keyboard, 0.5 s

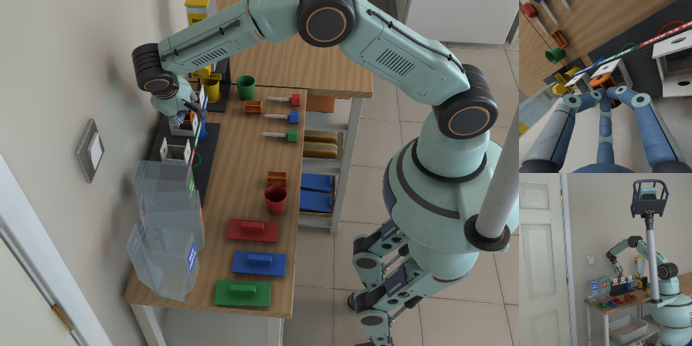R -198 857 923, 6 88 46, -90 25 -36, 0, tips 0 -6 146, 9 5 147, -6 4 146. Base. Camera 1878, -1 76 64, 100 1 0

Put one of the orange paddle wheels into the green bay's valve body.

> f24 x1
